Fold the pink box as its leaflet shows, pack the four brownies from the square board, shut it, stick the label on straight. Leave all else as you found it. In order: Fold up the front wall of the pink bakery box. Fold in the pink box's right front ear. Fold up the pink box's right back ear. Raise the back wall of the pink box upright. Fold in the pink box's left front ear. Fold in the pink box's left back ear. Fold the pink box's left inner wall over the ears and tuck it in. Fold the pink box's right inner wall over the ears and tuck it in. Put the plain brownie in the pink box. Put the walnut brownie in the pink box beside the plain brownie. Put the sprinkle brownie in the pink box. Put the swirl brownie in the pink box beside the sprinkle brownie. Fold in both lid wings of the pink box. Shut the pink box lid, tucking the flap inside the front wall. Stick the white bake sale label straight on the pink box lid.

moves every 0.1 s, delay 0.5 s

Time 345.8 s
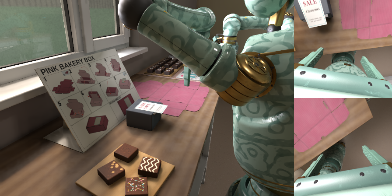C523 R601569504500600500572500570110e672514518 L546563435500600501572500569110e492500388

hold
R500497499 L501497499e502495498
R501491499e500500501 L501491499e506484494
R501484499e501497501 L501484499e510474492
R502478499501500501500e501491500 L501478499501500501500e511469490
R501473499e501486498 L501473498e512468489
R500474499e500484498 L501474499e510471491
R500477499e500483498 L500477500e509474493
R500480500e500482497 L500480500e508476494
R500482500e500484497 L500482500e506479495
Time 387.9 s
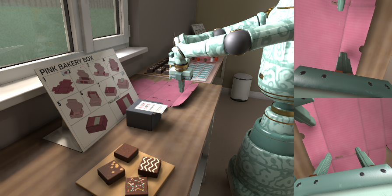C523 R542590531489598483412499548070e611536576 L545599499510599514588498452000e581526435

R496511497498499500500 L503495497503499506510e500493482
R492523493497499501500 L506489494507498513520
R490531490496498503500 L510486491510498519500
R489534490495498504500 L513486490512499523507
R492530493 L515489491513500524500
R496522496498500501500 L516494492513500524507
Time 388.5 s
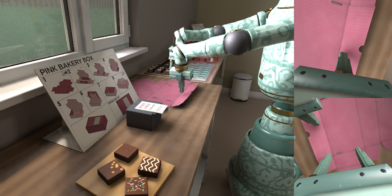C523 R543585532491598485412499548070e610532578 L545599499510599514588498452000e581526435

R498517498 L516498493512500524500
R500516499 L514500493512500523500
R500510499 L510507495509501518500
L505516498505501511500
L496518503502500505500
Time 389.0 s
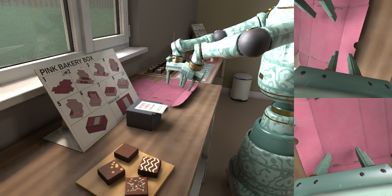C523 R538600528488597478411500546070e611538568 L550593494474591532583538458027e585524410

L490516508501500502503
L486512509500500500500
L486508509500500500494
L486503508
L488500507499500499485
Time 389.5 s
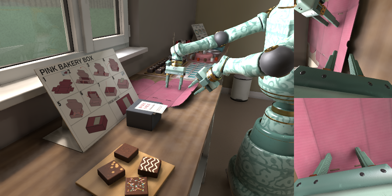C523 R537604528487597477411499546070e611539565 L556595491446570547563571468034e596536397

L488499506498500496500
L489499506497500494486
L494500504
L499503501499499498500
L500504500
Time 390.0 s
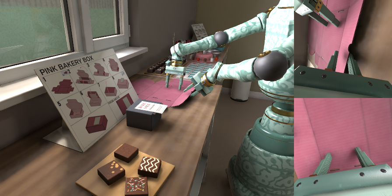C523 R537604528487597477411499546070e611539565 L550601496445568548562572469028e594540403

hold
hold
hold
L498502501496500492500
L496501502493500486500
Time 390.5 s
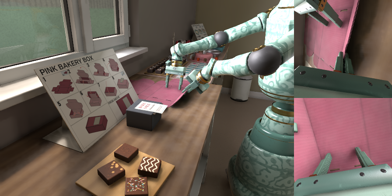C523 R537604528487597477411499546070e611539565 L547600497449573546566567466003e591537406

L495500502491499482500
R501507500500500500495 L495499502490499481500
R502498501501500499500 L495499502490499481500
R503486504501500499487 L495500501490499481500
R503467507501500499500 L495500501490499480500
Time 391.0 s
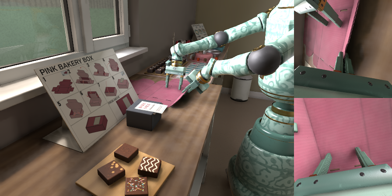C523 R537604528487597477411499546070e611539565 L547600497451575544568564465003e590535407

R504456509502500499495e496481522 L496500501489500480500
R504460508503500499500 L497501502490500482500
R505471506502499499495 L499500502492499485500
R512484503501498499500 L508499499495498491500
R521494502501497499490 L518497496498498497500e499492493
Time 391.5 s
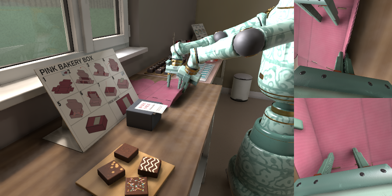C523 R538602528488597478411499546055e611539567 L544598499481594529585531457003e582523420

R534499501501495499500 L527497493499497499500
R544499501500494499490 L534499493499496499500
R548499502501493499500 L537500493499495499500
R549500502501492499490 L537500493499495499500
R549500502501492499500 L536500493499495499500
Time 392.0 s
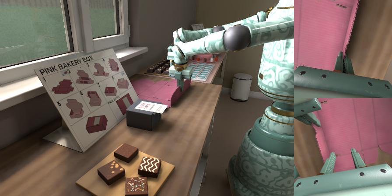C523 R540585532489598481411499545045e610532577 L543598500508598516590500455003e580522435

R549500502501493498492 L537501493499494499500
R549499502500493498500 L537500494499493499500
R547499502500493499495 L536500495499492498500e501493494
R538500501501494499500 L530502496499493498500
R528500501501495499500 L523503497499494499500
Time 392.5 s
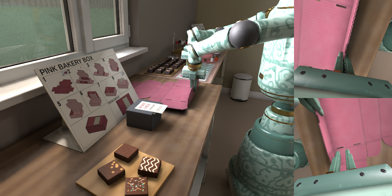C523 R563584533492598482406498534015e619535594 L561597496507598517593499464003e580518423

R515500500 L513503498
R505500500 L505501499
hold
hold
hold
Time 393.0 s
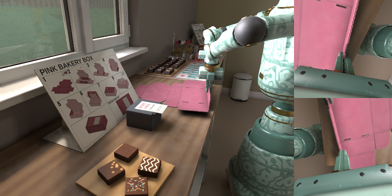C523 R588584534495598483403499522000e628536605 L580597493505598518597499477003e581515417

hold
hold
L500501500
hold
hold
R510506503
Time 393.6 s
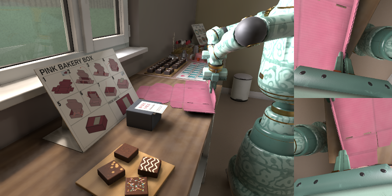C523 R592584534496599483402499520000e629536606 L583598493505598518598499480003e582516417

R518514507
R514524508500499500500
R505530507
R488521506
R473507504
R467500496
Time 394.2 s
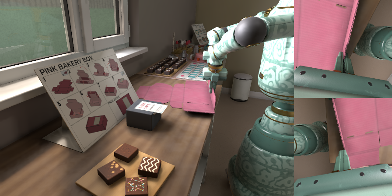C523 R595586535496599483402499520000e630536607 L583598493505598518598499480003e582516417

R468499488 L501501499
R474499479
R482499472
R492499467
R502499466
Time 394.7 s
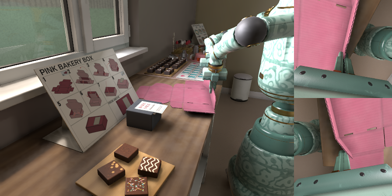C523 R589596538497598483402500519000e633542607 L583598493505598518598499481003e582516417

R511500471
R514498479e497506490
R506489489
R494479500499500500500
R484476514496500501500
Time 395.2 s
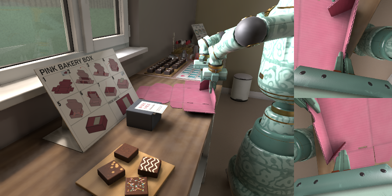C523 R579596524497599483402500519000e623542594 L583598493505598518598499481003e582516417

R479480527492500501500
R475488537489500502500
R473495543488500502500 L501500500
R473500544487500502500 L501497499502500499500
R472502543486500503500 L500494498504500499500
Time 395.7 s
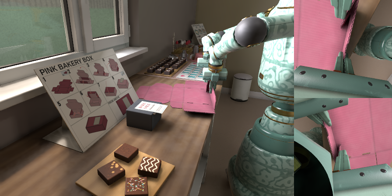C523 R582591517496598483402499519000e619541589 L583598493505598518598499480003e582516417

R472509542487500503500 L500492498506500498500
R473517539489500503500 L500492498507500498500
R474526533490501503500 L500492498507500498500
R477533524491501502500 L500493498506500499500
R485531504495500501500 L500495498504499499500
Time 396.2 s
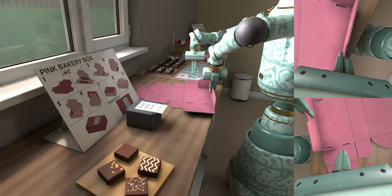C523 R567585539493592461402500519000e628541602 L583597493505598519598499480003e582516416

R493523486
R496509478503500501500
R497497478506500500500
R497488484511500498500
R498482490516500497500
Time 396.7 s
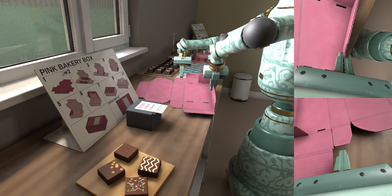C523 R553596556489582445402500520000e631546601 L583593491507596529598499480003e584516408

R499479491516500497500
R499478490513500498500 L501500502
R498480486506500499500 L501502502499502500500
R497483482499500500500 L501505503497502500500
R496491477 L501506502496501500500
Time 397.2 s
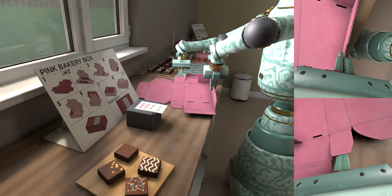C523 R550598548490588454402499519000e626547594 L583593491507596529598498482003e585516407

R495500472 L502506502496500500500
R495509471504500499500 L501505502496500501500
R496516474509500498500 L501505502496501501500
R497522479512500498500 L501505502496501500500
R497525482513500498500 L501505502497501500500
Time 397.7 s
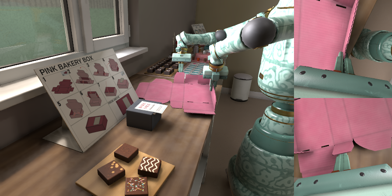C523 R549589542492594466402499520000e619539591 L583594492507596527598499481003e584516409

R498525486513500498500 L501503501
R499522490512500498500
R499513496507500499500
R500504499 L501501500499500499500
hold
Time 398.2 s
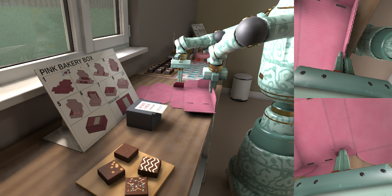C523 R546597527495597478402500520000e613539576 L583597493505598518598499481003e582516416

R500504501500500500500 L501501500499501499500
hold
R500502501
R501493504
R501482508500500500510
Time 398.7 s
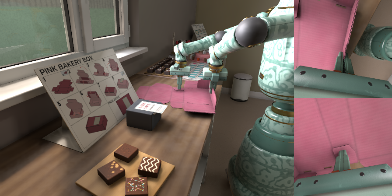C523 R545603523498600491402499519000e610538562 L583598493504598518598499481003e582516417

R501469513501500500508
R502464514502500500532
R504468514505499499500
R506476514507499498540
R506486512505499498533
R506495509502499499540
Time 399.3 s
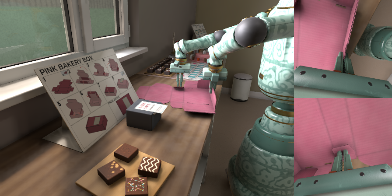C523 R545600525498600492402499519006e610537565 L583598493505598518598499481003e582516417

R506501507501500500533
R506506507500500500518
R505514505
R503521503
R502525501 L501503500498501500500
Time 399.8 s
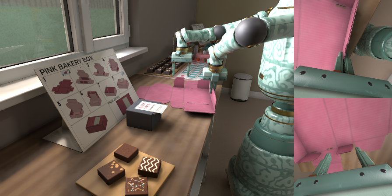C523 R548586533499600500402499518086e609531572 L583598493505598518598499481003e582516417

R501523500500500500486 L501506501496500500500
R504515500 L501506500495499500500
R507504500500500500490 L501506500495499500500
R509495500 L501506500496498500500
R511490499500500500497 L500506500498496500500
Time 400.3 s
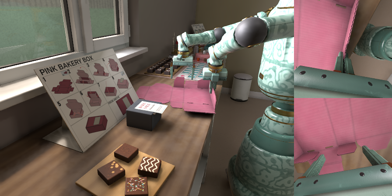C523 R550593535499600500402499518109e611535576 L583598493505598518598499481003e582516416

R513488498
R515488497499500498495
R516489497
R517492497500500497493
R518494497e501494510
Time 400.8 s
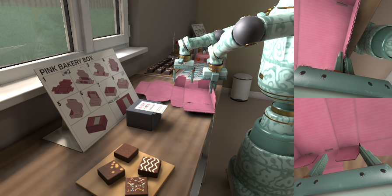C523 R553596535498600500402498518090e612538576 L583598493504599514598498481003e581515419

R519495496500499498492
R520498496
R520500495499500497492
R519502495 L500506500499498500500
R518504496500500498494 L500506500499499500500
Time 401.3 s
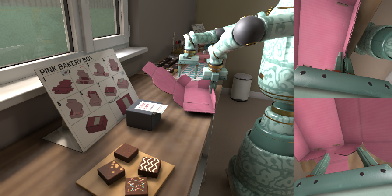C523 R559589534497600501402497519080e614536583 L583598493504599514598498482003e581515419

R518505496 L500506500500500500500
R515507496 L500506500501501499500
R509508497
R504508497
R501507498 L500506500501500500500
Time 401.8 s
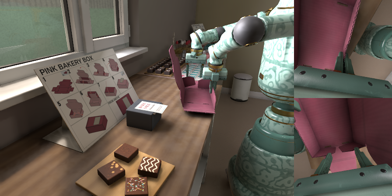C523 R568588532498600500402498518060e615534588 L583598493504599514598498482003e581515419

R501507499
hold
R501507500
L500506500501500499513
hold
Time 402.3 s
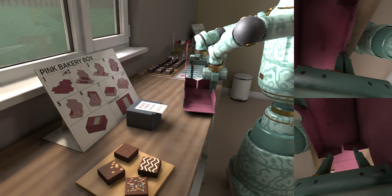C523 R573590530498600501402498518059e616536589 L583598493504599514598498480003e581516419

hold
hold
L499498500
L500489500
L499478499500499500500
L498471493500495499500
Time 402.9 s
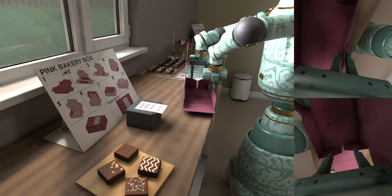C523 R573590530498600500402498518059e616536589 L583599493505599514598498480016e581516419

L496471485500489498494
L495481473500481497500
L493491464499474496500
L492496460499471495500
L493498460499471495491
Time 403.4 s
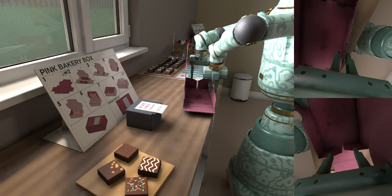C523 R573590530498600500402498518059e616536589 L583595493505599515598498481016e581514418

L498502461499475496500
L504507464500480497500
L510520471500488499500e517506479
L511529481499496499500e509511489
L497523493499495499500
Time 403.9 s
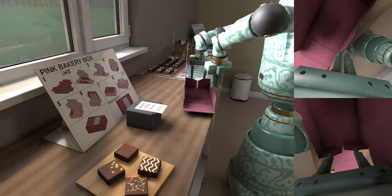C523 R573590530498600500402498518059e616536589 L580585477504599517598493519009e587506401

L479513502499489498500
L471505509499483497500
L472501513499479496500
L476500519499476496500
L481499524499475496500
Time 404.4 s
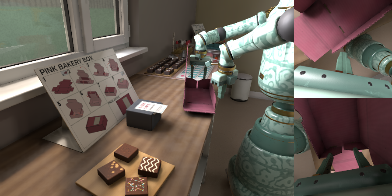C523 R573590530499600501402498518059e616535589 L583591461503598518587489548000e597509387

L490499529499475497500
L499500532500476497500
L508500530500477496500
L514500525500478496500
L518500519500485498500e494495515
